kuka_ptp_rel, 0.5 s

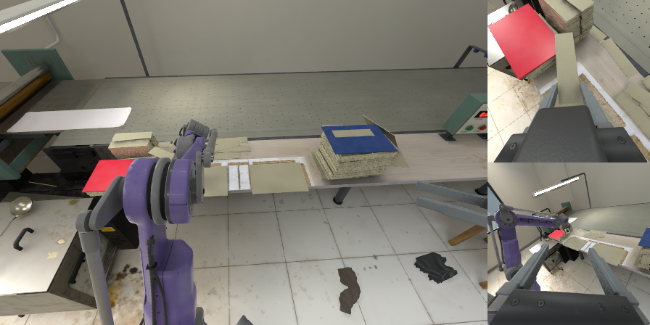R joints 14 8 87 76 106 102, 420 -55 435, -9 97 -23, 91 -1 -41, 80. L joints 45 22 117 -27 67 66, 296 672 134, -13 57 -81, 98 22 0, 45. Torso joints 273. Camera 19 52 770, 51 45 -73, 66 -75 0

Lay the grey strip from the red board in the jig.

L: PTP_REL {A1 -6.10, A2 -8.29, A3 4.78, A4 3.80, A5 -7.38, A6 -13.01}
L: GRIP(35.1)
